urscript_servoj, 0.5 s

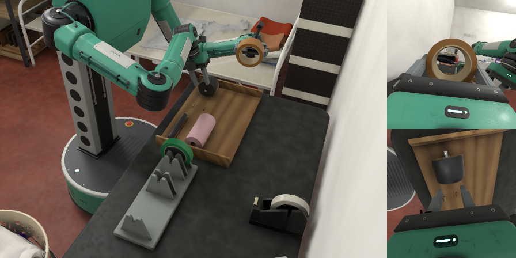R joints 79 7 -94 116 -123 94 11, 429 90 92, 35 5 -94, 93 14 35, 42. L joints 12 19 7 101 -58 70 -70, 569 222 209, 27 -90 34, -96 -29 0, 103. Torso joints 549. Camera 1030 -1030 992, -36 64 -67, 86 51 3
servoj([1.3791, 0.1164, -1.6410, 2.0309, -2.1400, 1.6416, 0.1863]) # right
rq_move(158) # right
servoj([0.2052, 0.3324, 0.1229, 1.7664, -1.0069, 1.2206, -1.2275]) # left
rq_move(16) # left
set_torso([0.549])

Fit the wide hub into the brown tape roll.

servoj([1.3330, 0.1083, -1.6968, 1.9562, -2.2056, 1.5764, 0.1558]) # right
rq_move(195) # right
rq_move(39) # left
